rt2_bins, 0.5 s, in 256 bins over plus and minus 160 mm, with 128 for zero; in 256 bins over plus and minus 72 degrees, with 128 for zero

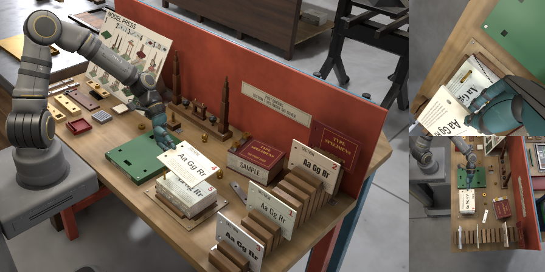R 354 -231 1023, -13 -99 -6, 1 6 -100, 0, tips 12 34 104, 18 45 105, 1 45 104. Base. Camera -235 -948 1765, 56 57 -60, 72 -69 3

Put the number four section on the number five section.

0 127 129 107 128 129 128 255 127 128 128 128 128 128 128 129 128 128 128 128
